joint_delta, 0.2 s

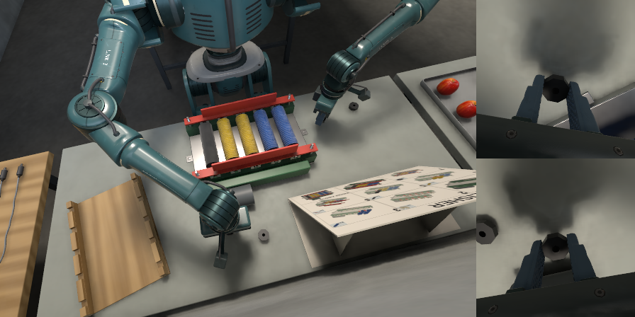R joints 84 19 -102 64 -89 76 -132, 565 -123 863, -1 -1 -100, -5 -100 1, 29. L joints 92 70 -120 137 69 -71 115, 286 256 863, 0 0 -100, 70 -72 0, 29. Torso joints 405. Base. Camera 690 -85 1491, -46 5 -89, 23 97 -7

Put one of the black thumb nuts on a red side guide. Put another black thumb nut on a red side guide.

R560567505633517539542489 L573457556489620444521488 T498 B500500500
